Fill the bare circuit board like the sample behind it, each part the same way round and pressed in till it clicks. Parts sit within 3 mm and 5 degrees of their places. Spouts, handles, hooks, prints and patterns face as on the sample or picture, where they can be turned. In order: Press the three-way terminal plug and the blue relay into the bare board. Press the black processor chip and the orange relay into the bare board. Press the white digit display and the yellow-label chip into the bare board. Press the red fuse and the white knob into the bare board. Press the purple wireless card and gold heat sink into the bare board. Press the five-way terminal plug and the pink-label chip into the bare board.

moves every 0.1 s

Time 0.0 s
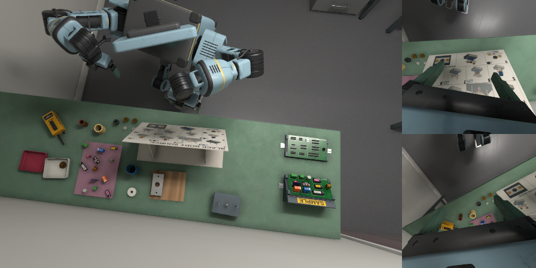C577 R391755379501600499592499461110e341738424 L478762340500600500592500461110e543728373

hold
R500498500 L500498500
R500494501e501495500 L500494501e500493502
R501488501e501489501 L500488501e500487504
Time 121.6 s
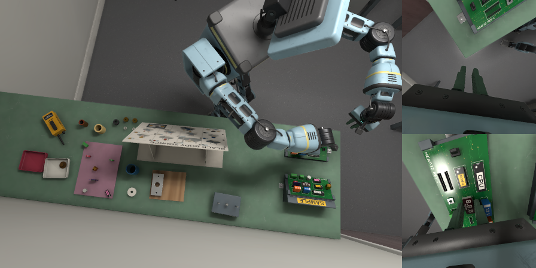C577 R624819307501600500488500401025e551741305 L672799330500600499438500579015e676736408

hold
R500500500 L499500500
R500497500 L498497498
R500492500 L496494495
R499487500 L492488491
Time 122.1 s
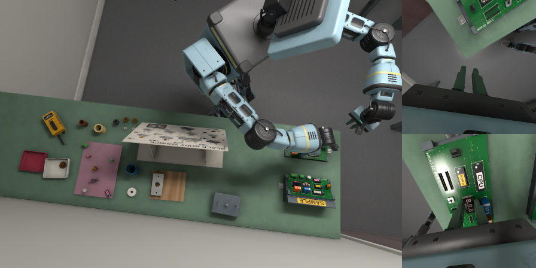C577 R624817307501600500488500401025e551740305 L671797329500600499438500579015e676736407

R498483498500502500500 L488483488
R495477495500505500500 L483476483
R491472491500508500500 L480472479
R487466486500510500500 L477468474
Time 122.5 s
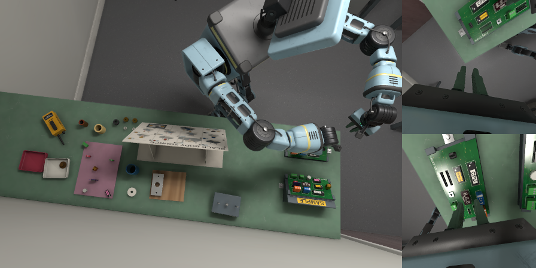C577 R622807305501600500481500402025e548734302 L664788322500600499438500579015e672731400

R484463482500512500503 L475468473
R479462477500514501500 L475470474
R476463475500514501500 L477476476
R475463473500514500500 L481482480
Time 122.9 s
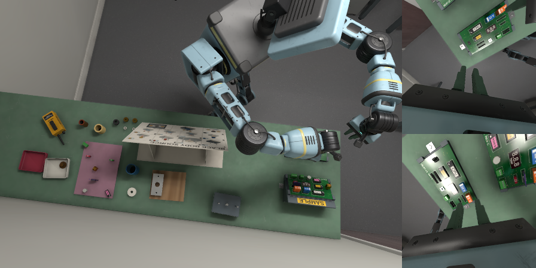C577 R614791296500600500462500407028e538724297 L654775311500600500438500579015e662725388

R474464472500514500500 L485488484
R474467472500514501500 L490493488
R475471472500514501500 L493497492
R477478474500513500500e480486496 L497500497
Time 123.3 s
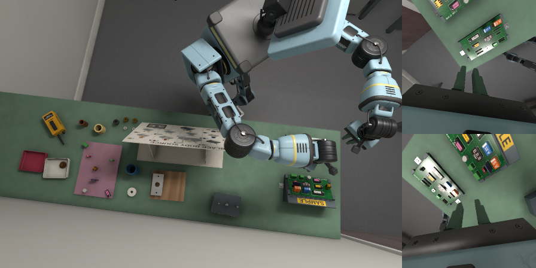C577 R602777284500600500444500417028e527717294 L649771306500600500438500579015e656724383

R479483477500513500500 L499501499
R483489482500513500500
R488495487500511500500
R492499491500508501500
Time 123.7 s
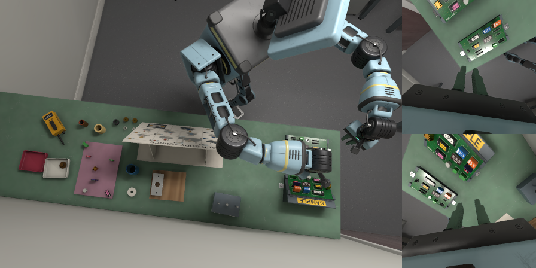C577 R595772276501600500429500429028e520714293 L649771306500600500438500579015e656724383

R495499494500505501500
hold
hold
hold
hold
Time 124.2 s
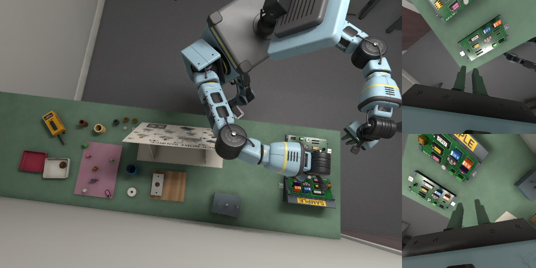C577 R593771274500600500426500432028e520714292 L649771306500600500438500579015e656724383

B499498499
B498496497
B498494496
B497492495
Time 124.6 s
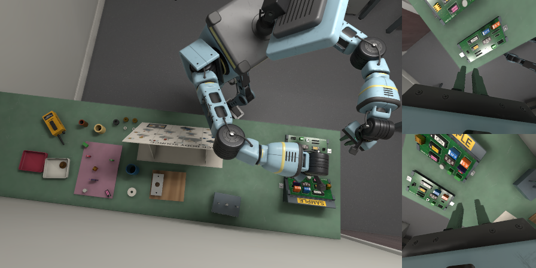C577 R591771274500600500426500433028e517714292 L646771305500600500439500579015e654724381

B496489494
B495487492
B495486491
B494484490
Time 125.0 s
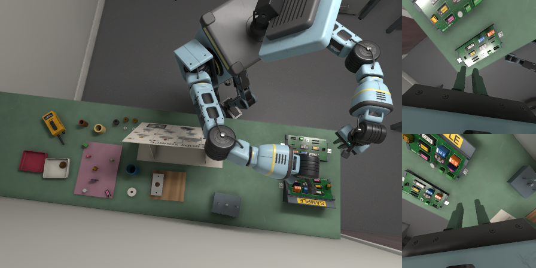C577 R582771271500600500424500435028e509714291 L638772301500600500441500580015e648724377

B493482488
B492481487
B491479486
B491477486
